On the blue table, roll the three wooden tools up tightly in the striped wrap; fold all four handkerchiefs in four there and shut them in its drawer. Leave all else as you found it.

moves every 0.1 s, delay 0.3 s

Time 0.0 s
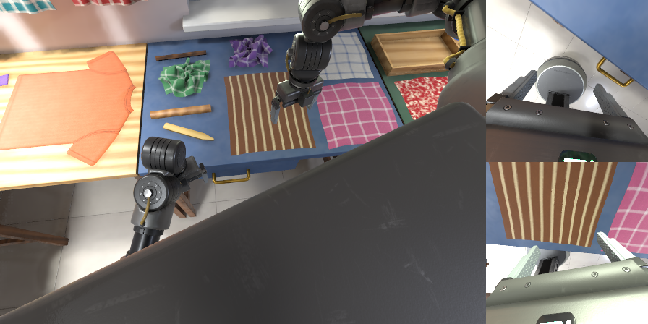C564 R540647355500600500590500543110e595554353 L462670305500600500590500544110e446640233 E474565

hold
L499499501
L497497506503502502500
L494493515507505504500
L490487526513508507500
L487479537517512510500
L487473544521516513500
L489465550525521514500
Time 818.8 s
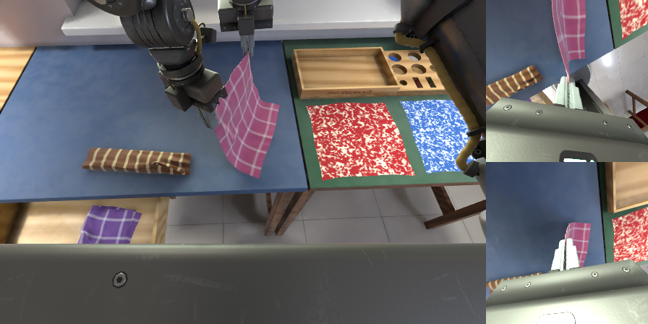C561 R507602377507599508600493501002e539521322 L488602323522597493577478440002e415511320 E500562

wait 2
R493507502 L492507503
R485515506 L484514505500500501500
R478522508 L478521507
R477523509501500501500 L478523507501500501500
R479526507501500503500e481525496 L479526507501499502500
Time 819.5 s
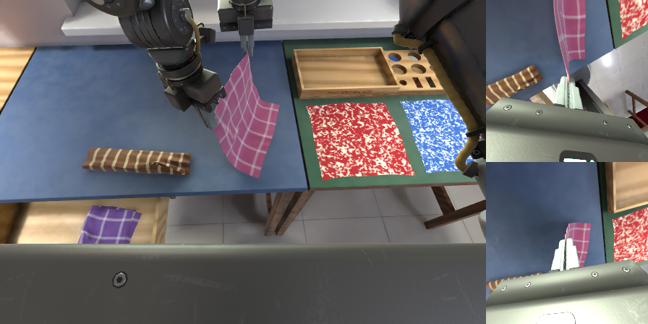C561 R506603378507599508600493501002e538522322 L487603323522597493577478440002e414512320 E500562

R482527508502500504500e493512499 L482527506502499504500
R486526506502500504500e500500500 L485526505501500504500
R489523504502500504500e503498501 L488522505501500504500
R493514502 L492513503
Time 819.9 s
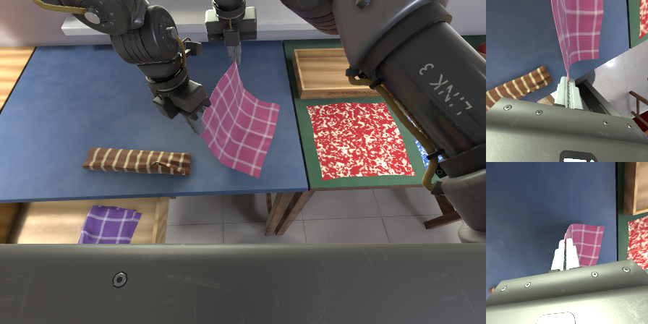C561 R498612381505600508600495501002e527534320 L479612326521598493577480440002e409518321 E500562

L496505501501500501500
hold
hold
hold
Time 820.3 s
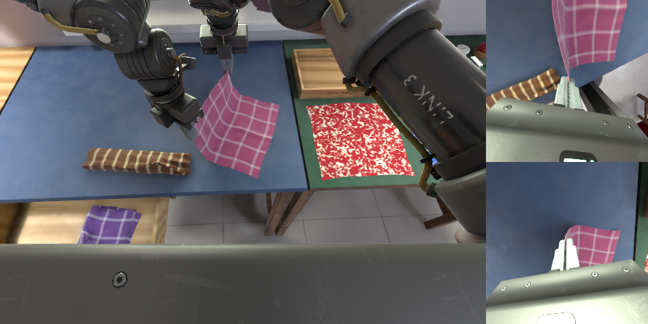C561 R493621382501600510600499501002e526535320 L473621328516599494578484440002e409523322 E500562

hold
L501500500
L502500500
hold
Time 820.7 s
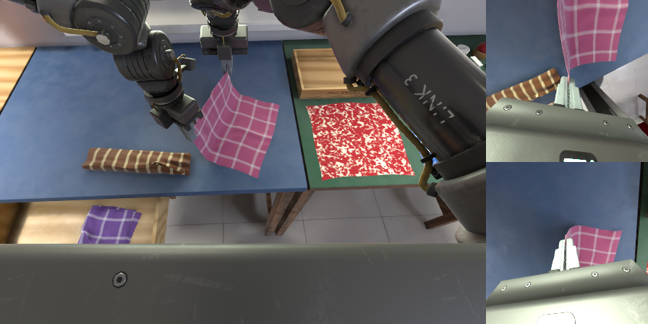C561 R493621383500600510600499501002e527535320 L473621328516599495578485440002e408523322 E500562

hold
hold
hold
R507500498501500502500 L508499497501500503500
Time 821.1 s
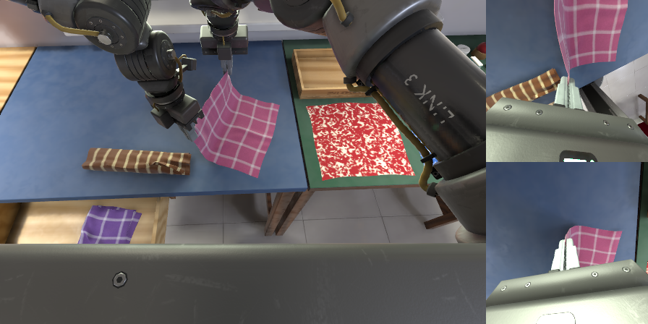C561 R493621383501600510600499501002e527535320 L473621328516599495578485440002e409523322 E500562

R514501495501500504500e533487512 L517499494502500505500
R522500494502500506500e547486516 L526499492502500507500
R525501493501499506500e551491515 L529500491502500508500
R525503493501499505500e549496513 L529502491502500507500
R523506492501500504500e544501511 L526505491503500506500
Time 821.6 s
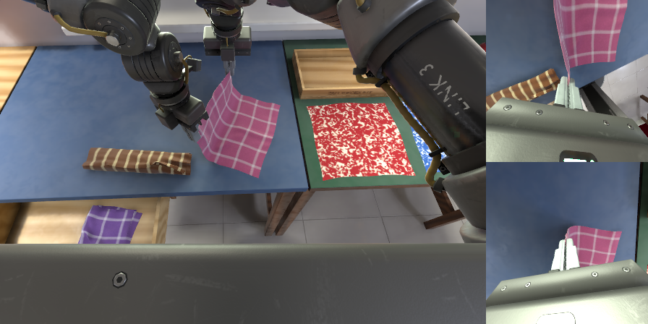C561 R496621382498599511600502501002e533532322 L477621327513599496579488439002e415523324 E500562

R523511492e540508509 L525510491502500505500
R523514492500500502500e537511507 L526513492502500504500
R523518492500500503500e538516506 L526517492502500504500
R523519493501500503500e537518505 L525520492502500504500
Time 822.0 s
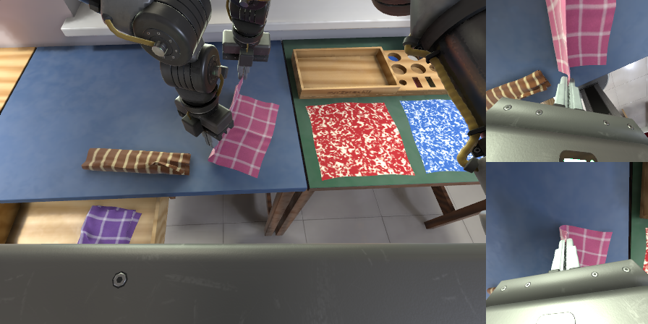C561 R504623379491599513600509501002e551530328 L487622323503600499579497439002e432521326 E500562

R521520494501500502500e532523504 L522521492501500504500
R518521494501500502500e529521502 L519521493501500503500
R515521494500500502500e524520501 L516520495501500502500
R513519495e518515500 L515520496
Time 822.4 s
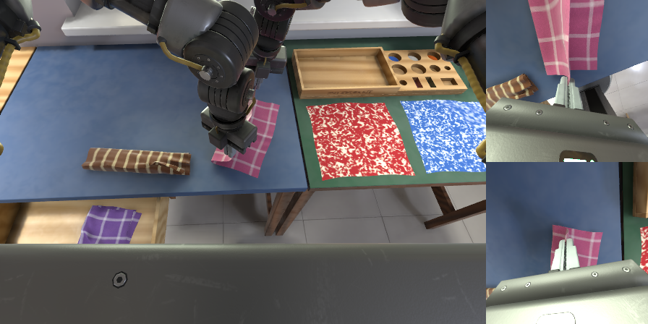C561 R514629376488598514599512501002e566536330 L497628320497600501579503439002e448525327 E500562

R512516497500500501500e514511500 L513518496501500501500e516521500
R511516497 L511517496e511526501
R508512497501500501500 L509513497
R506510498 L507511498
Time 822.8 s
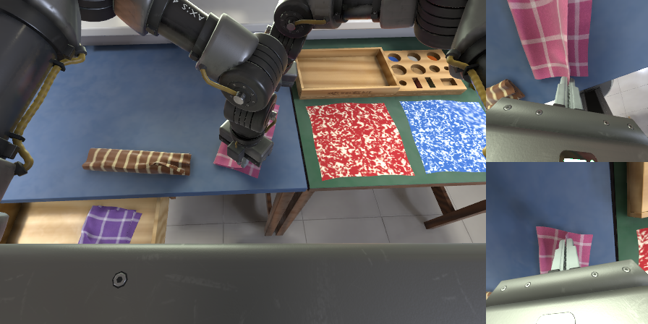C561 R520637374485598515599515501002e576544331 L504637318494600502579506439002e460532327 E500562

R503506498 L504506498
R501502499
hold
hold
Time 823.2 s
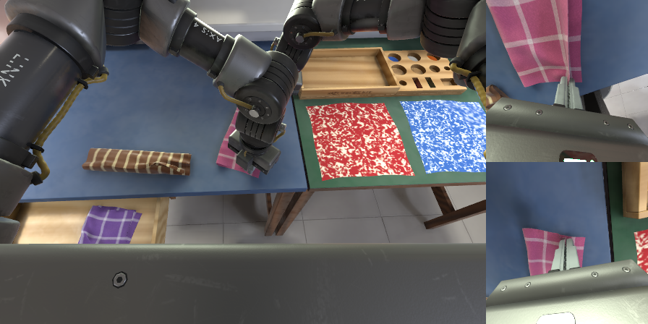C561 R524643373485598516599515501002e580547330 L508642316493600503579507439002e464540327 E500562

hold
hold
L500500500500500501500
R500499500
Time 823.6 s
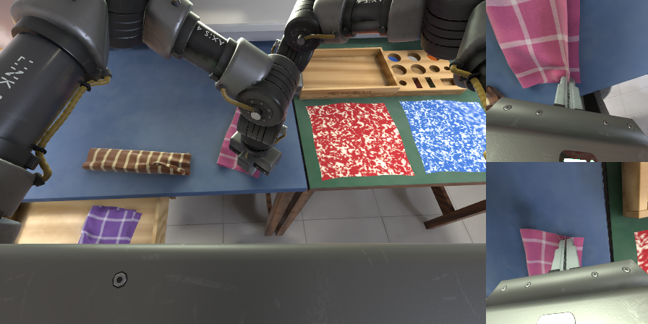C561 R524643373485598516599515501002e580548330 L508643316493600503579507439002e464541327 E500562

hold
hold
hold
R501500500500500500510 L500499500500500500510
L501499500
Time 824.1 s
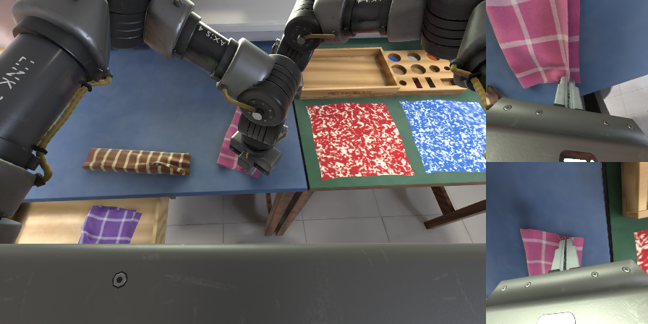C561 R524643373485598516599515501002e580548330 L508643316492600503579508439002e464541327 E500562

R501499499 L501499500500500499500
R501499499500500500515 L501500499500500499508
L501500499
R501499500500500500503 L501500499500500499503
R502499500 L502499500499500498500
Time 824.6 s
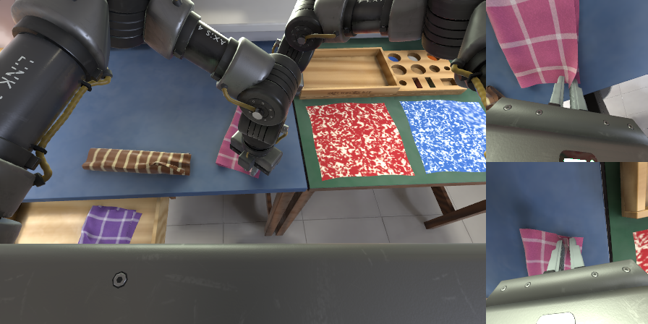C561 R525643373485598515599515501018e580548330 L509643316493600503579507439018e464540327 E500562

R502498499499500499500 L502498500
R503497499 L503497499499500498500
R504496498499500498500 L504496498
R506495498 L504496498499500498500
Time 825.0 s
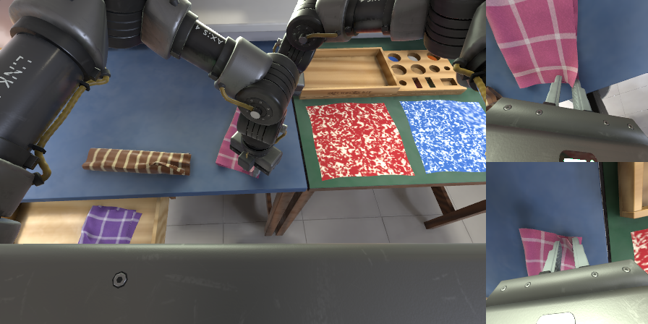C561 R525643373485598515599515501021e581547330 L509643316495600502579505439021e463541327 E500562

R505494497 L505495498499500498500
R505492498500500499500 L504494498499500497500
R504491498500500498503 L503492499499500497503
R503488499499500498500 L502489499499500497500
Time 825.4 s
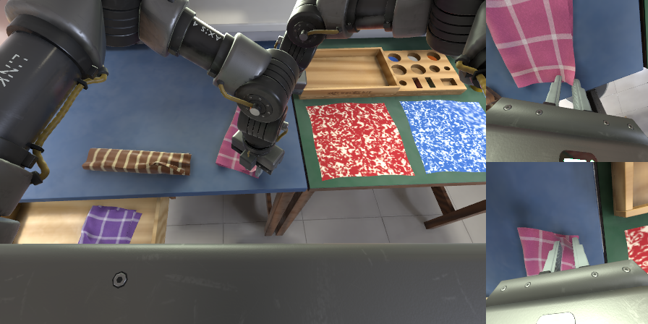C561 R527641372487598514599513501021e581546330 L511641316497600501579503439021e463540327 E500562

R502486499499500498505 L501487500499500497505
R501484499499498498500 L500485500499501497500
R502484498500497497500 L498484500499503497500
R502483497500493498500 L495484501500507497500
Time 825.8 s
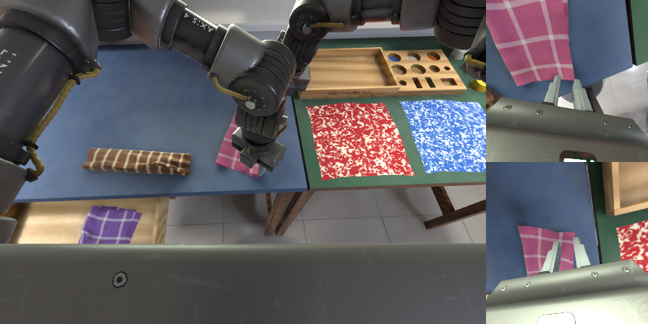C561 R528637371489598514599511501026e582543330 L512638315501600500579499439026e460539328 E500562

R503483496501490498500e503481497 L491484503500512497500
R504483495501486498500 L488483505500515497500
R504484493501484498504 L485483506500517497504e477482499
R503486494501485498500 L485485506500516498500
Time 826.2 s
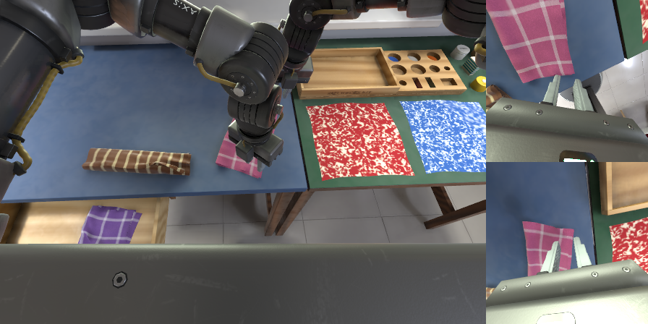C561 R529630371491599513599509508026e582538329 L511632315505600499575495434026e455535328 E500562

R503489495501487498500 L487488505500513498500
R501494497 L493494502500507499500
R501497499500497500500 L497498501
L500500500
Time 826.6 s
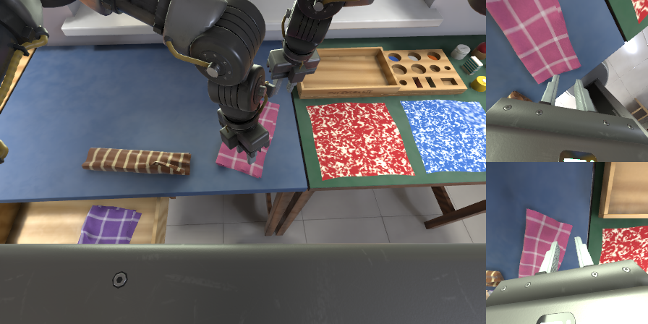C561 R531624368491599513596505528030e584531328 L505625318508600498559493419030e447528328 E500562

R501500500500500500500 L501500500500500500500
hold
hold
R499500500
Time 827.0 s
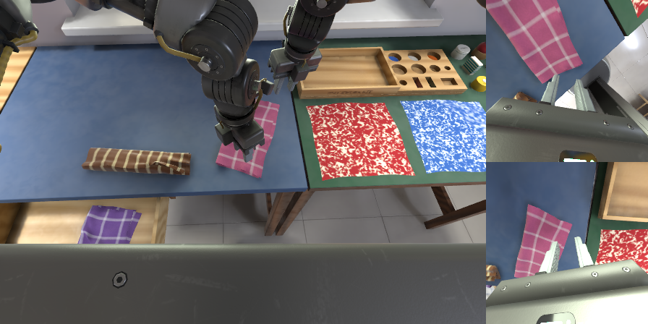C561 R531623368490599513595505532030e584530328 L504624318509600497555493417030e444526328 E500562

hold
hold
hold
R500500493501495500500 L494501501501506499500
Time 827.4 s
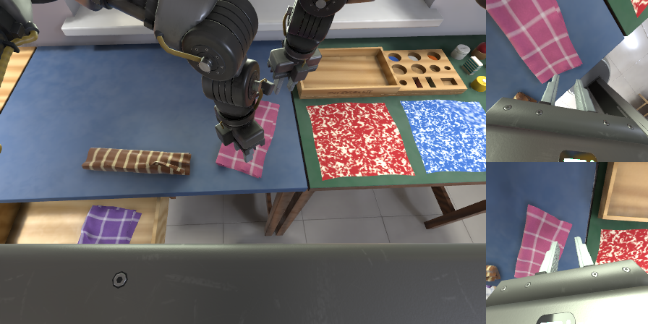C561 R531623368491599513595505532030e584530328 L504624318509600497555493417030e444527328 E500562

R500500486502490500500 L489502503502513497500
R500500481502486500500 L485502504502517496500
R499500481502484500500 L485502503503518496500
R500500480502484501500 L484503503503519496500
R500500479502484501497 L484504504503519496500
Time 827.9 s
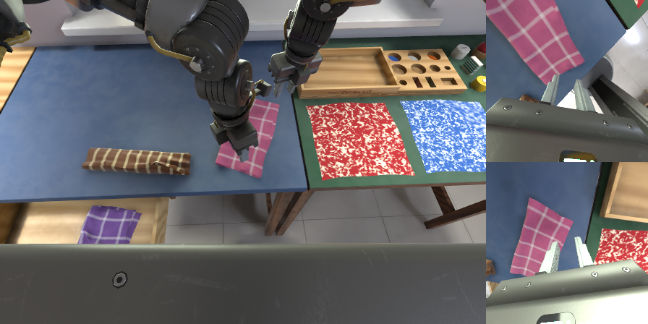C561 R531623365489598514592504540030e586529327 L501624319511599498545493411030e441527328 E500562

R500500478502484501497e511495496 L484504504503519496500
R499501477502483500500e510493496 L484504504503519496500
R499500476502483500500 L486504504503518496500
R499501475502483500500 L488504504502517496497e481501497
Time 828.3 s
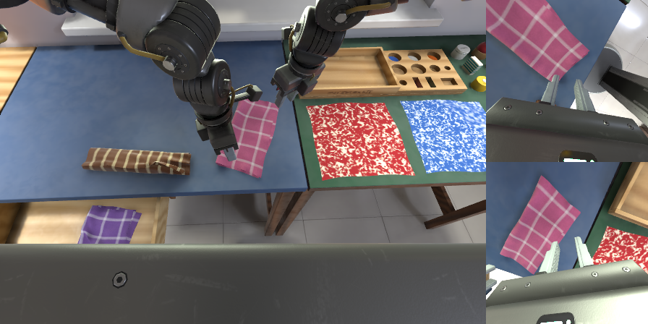C561 R531623357486598514580503559030e591528326 L495626320516599498521495402030e431528328 E500562

R498501475502484501500 L492505503502515496500e484504498
R497503474501485501500 L495505503502513497500e488505499
R494505473501487501500 L498507502502510498500e494506500
R490508471501488500500 L499508503501507498500e498507500
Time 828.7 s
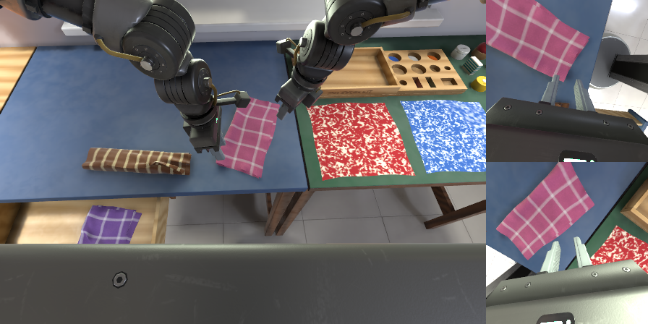C561 R530623347482597513564501576027e595526324 L490627322521598497496498400030e423530328 E500562

R485511470502488500500 L501509502501506499500e499510502
R481514469502488500500 L501510502501506499500e500510502
R478517469501489500500 L502511502501505499500e501509502
R477518470501490500500 L502512502501505499500e500509502
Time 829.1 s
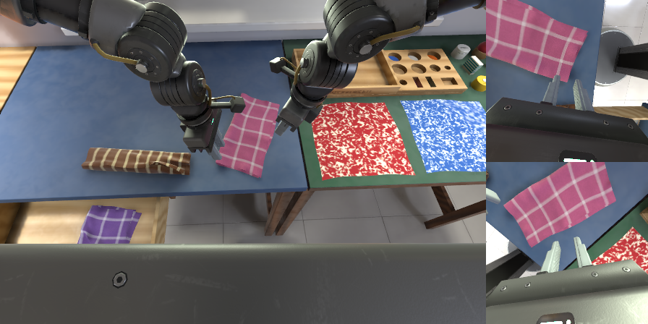C561 R527626336479597512550500587027e595527324 L489630323524597496483500401027e419532327 E500562

R477517472501491501500 L502510501501504499500e502508501
R479516475501492501500 L501509501501504499500
R482514479501494501500 L502508501500503499500
R486509484501495500500 L501505502500502499500
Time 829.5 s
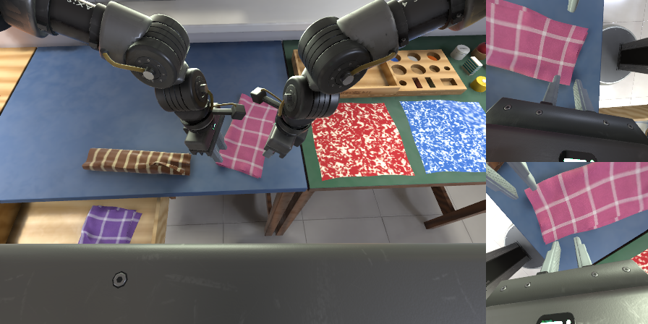C561 R519633324477597511536498593027e587532328 L490635324525597495475502403027e419536328 E500562

R492506490500497500500
L500501500
hold
hold
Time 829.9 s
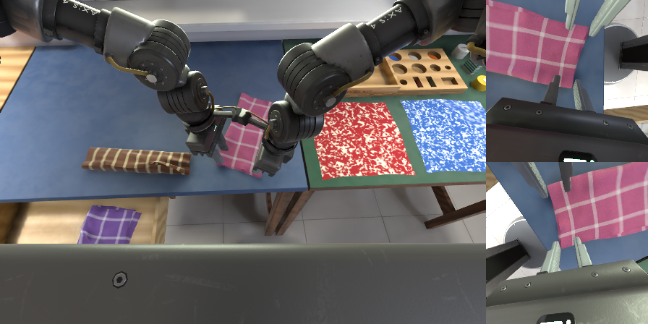C561 R512637316476597510528497596027e578537330 L490637324526597495472502404027e420538328 E500562

hold
R499505501 L500505500
R498510502 L500510500
R497513503 L500513500
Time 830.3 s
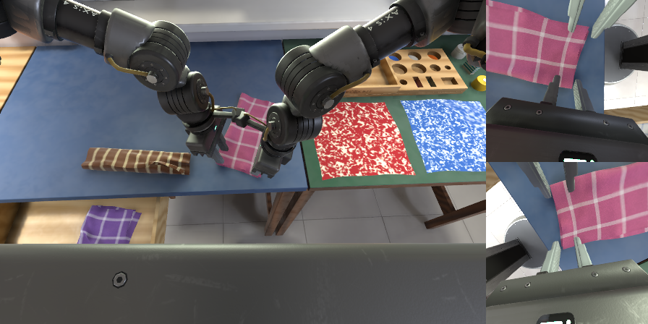C561 R512637316476596510528497596027e577537330 L490637324526597495472502404027e419538328 E500562

R497512503 L501512501
R498511501 L501511501
R500508500 L500508500
R500506500 L500506500
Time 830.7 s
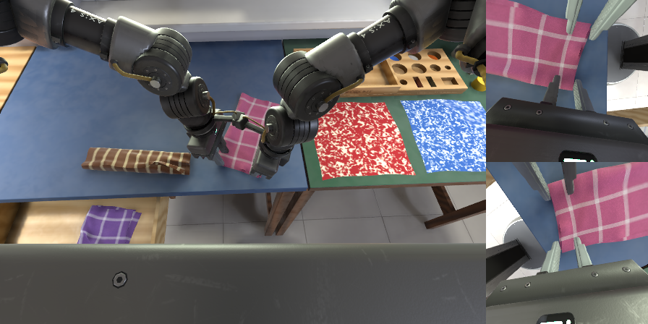C561 R511641317476597510528498596027e577540330 L491641324526597495472502404027e420541329 E500562

R500504500500500500496 L500504500500500500496
R500503501
R501504502500500500490 L501504501500500500491
R501503503500500500496 L501503503
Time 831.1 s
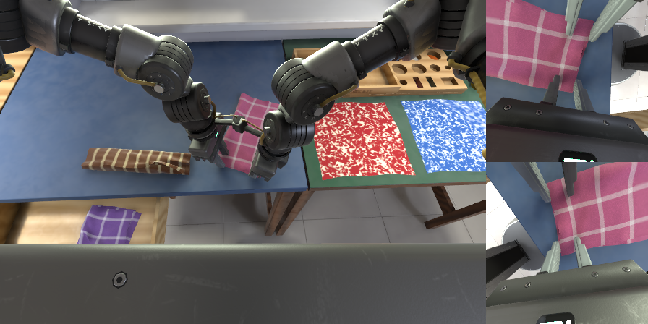C561 R511644317476596510528497596027e576544331 L491644325526597495472503404027e420544329 E500562

R501503504500500500497 L501503504500500500497
R501503504 L501503504
R502503504500500499490 L501503503500500500495
L501503503
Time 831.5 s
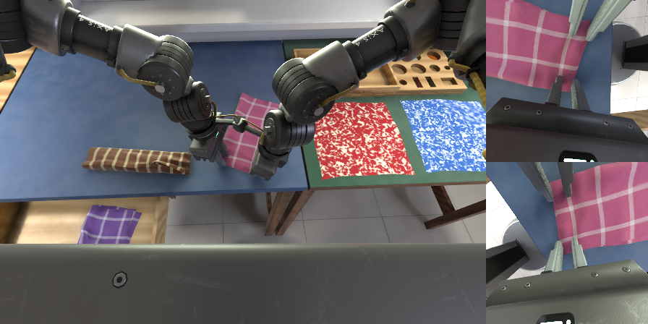C561 R511644318475596510528498596020e577544331 L491644325526597495472502404016e421544330 E500562

R502503504501500500495 L501503504501500500494
R501503504501500500495 L501503504501500500494
R502503505 L501503505
hold
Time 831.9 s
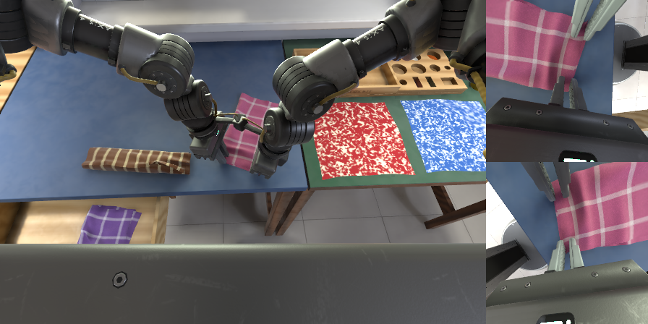C561 R511644319476597509528498596004e577544331 L491644326526597495472502404005e421544330 E500562

hold
hold
hold
hold
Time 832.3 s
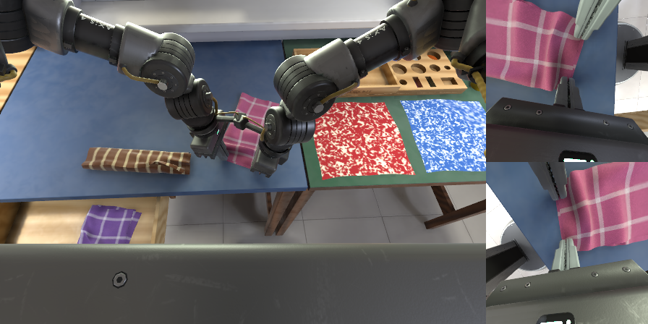C561 R511644320476596510528497596002e578544331 L491644327526597495472503404002e421544330 E500562

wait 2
R501501501 L500501501
R501498501 L500499501
R500495501e497493500 L500496501
R500492500e497491500 L501492500
R500489499e499488499 L501489499
R500488499 L500487499500500500495
R500487500 L499487500
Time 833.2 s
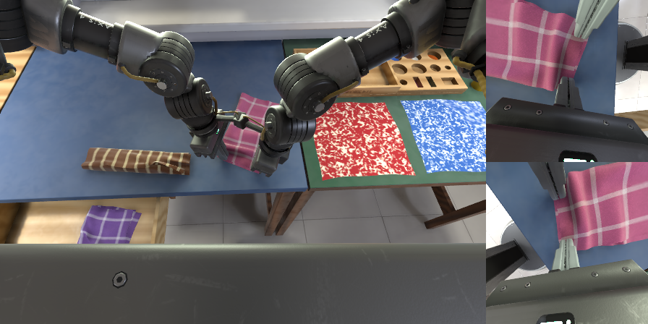C561 R511643320476597510528497596001e578543330 L491643327525597495472503404001e421544329 E500562

R500488501 L500488501
R500493500 L500494500
hold
hold
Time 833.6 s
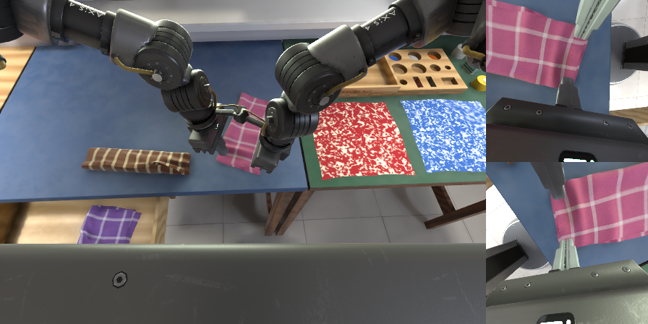C561 R512638320476596510528497596001e577538330 L491638327525597495472503404000e420540329 E500562

L500500500
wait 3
R501503502499500500529 L500502503499500500530
R501505505498500500500 L499505505498500500500
R501507506498500501500 L499507506498500501500e504503501
R501507505498500501500 L499507505e505503501
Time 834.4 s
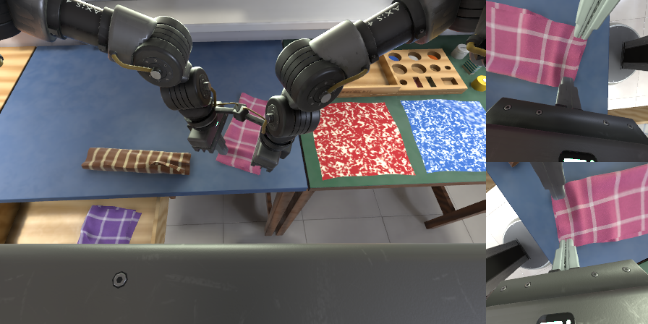C561 R512637320476597510528497596001e578537330 L491637327525597495472503404000e420539329 E500562

R501508502 L500507503499500500500e502502501
R500507501 L500507500e501504501
R499507500 L499508500e500505501
R499507499 L500507500e500505501
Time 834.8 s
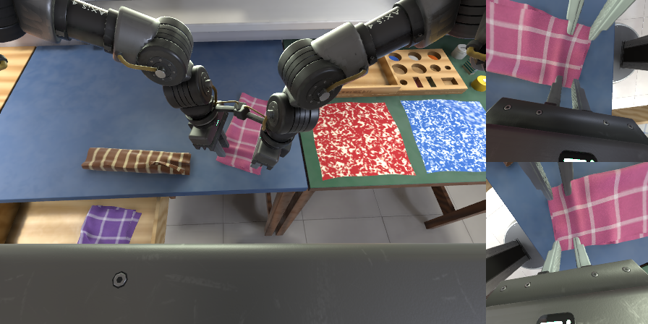C561 R512639321475597507528500596030e580539330 L491639329525597493472501404026e421540329 E500562

R500507500 L500507500e502507500
R500506500 L501506500
R500505500 L500506500
R500503500 L500504500
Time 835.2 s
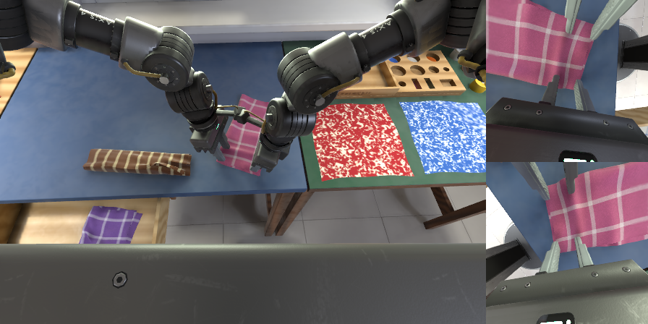C561 R512644322475597507528500596030e580543330 L491644329525596492472500404030e421543329 E500562

R500503500
hold
hold
R500503500500500500496 L500503500500500500496
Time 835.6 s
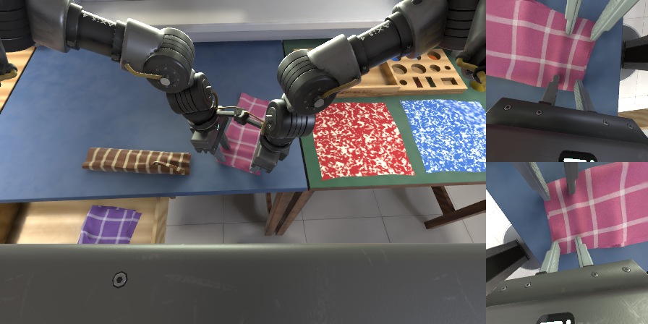C561 R512644322475597507528500596030e580544330 L491644329525596493472500404030e422544329 E500562

hold
hold
hold
R500503500500501500496 L499503500500500500496
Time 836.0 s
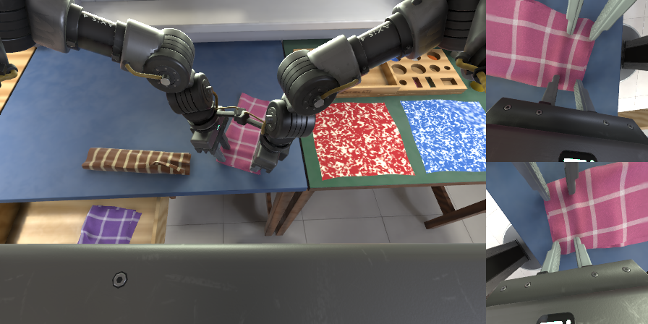C561 R512644322475596507528500596026e580544331 L491644330525596493472500404026e422544330 E500562

hold
hold
hold
R501503500500500499496 L500503501500500501497
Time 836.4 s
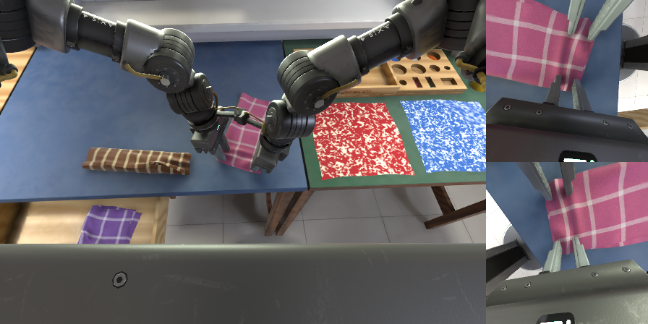C561 R512644322475596508528500596022e580544331 L491644330525596492472500404022e422544330 E500562

hold
hold
R501503501
R500503501499500500496 L500503501500500500495
hold
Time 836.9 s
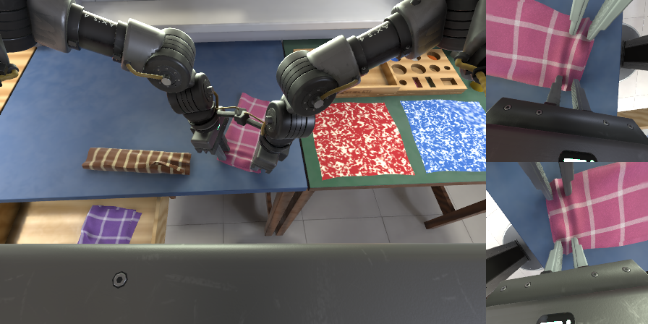C561 R512644322475597508528499596019e579544331 L491644330525597492472500404020e422544330 E500562

R501503501500500500500
hold
R500503501500500500496 L499503500501500500497
hold
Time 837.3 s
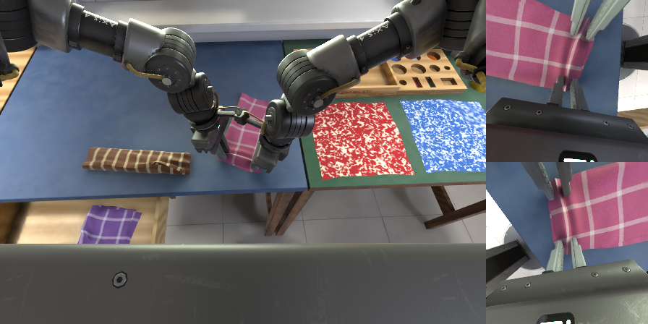C561 R512644322475597507528500596015e579544331 L491644330525597492472499404015e422544330 E500562

hold
hold
R500503500500500500494 L500503501500500500494
R501503500500500500494 L500503501500500500494
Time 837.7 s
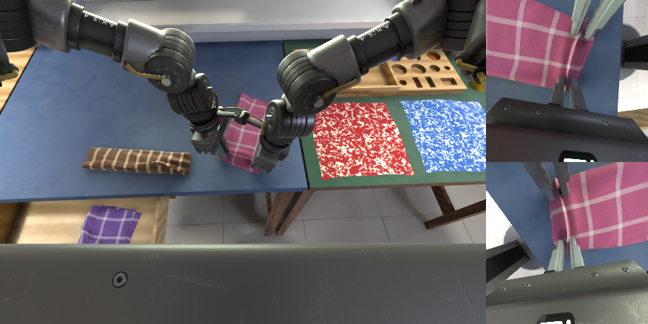C561 R512644322475597507528500596011e580544331 L491644330525597493472500404012e422544330 E500562

hold
hold
hold
hold
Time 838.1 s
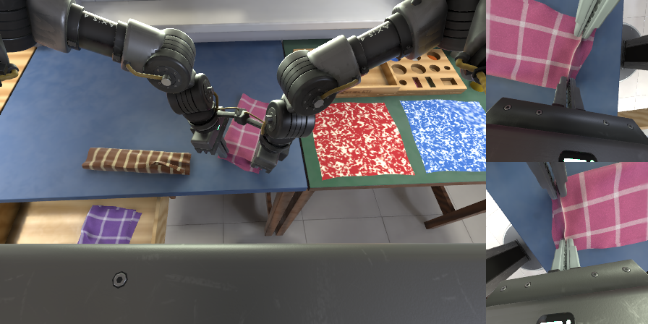C561 R512644322475596507528500596002e580544331 L491644330525597493472500404004e422544330 E500562

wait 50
R501501501
R501500502
R501498503
R501497504
R502497506
R502499508
R502500508
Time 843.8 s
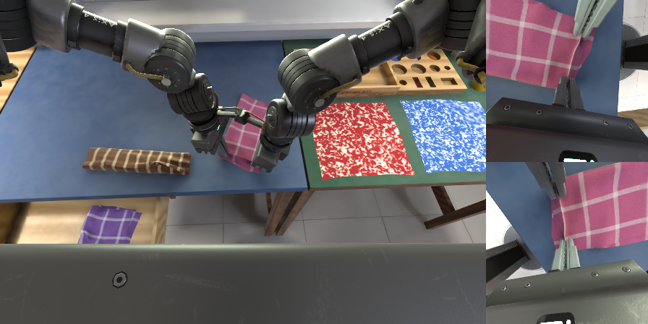C561 R512644322475597507528500596002e580544330 L491644329525597493472500404004e422543330 E500562

R502500508500500500506
hold
R501499502500500500512
hold
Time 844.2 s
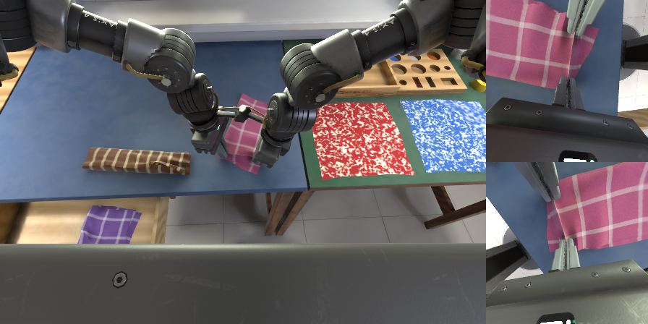C561 R513643325475597507528500596002e581543330 L491644329525597493472500404004e422543330 E500562

R500498499500500500504
R499498498
R498497496500500500505
R498497495
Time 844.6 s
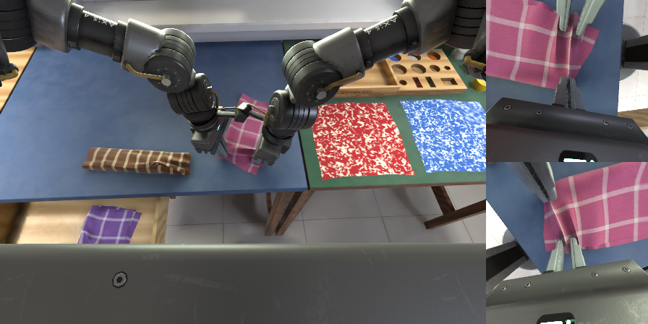C561 R513643326475597507528500596014e582543330 L491644329525597493472500404004e422543330 E500562

R498496495500500500505
R499496495
R499497496
hold
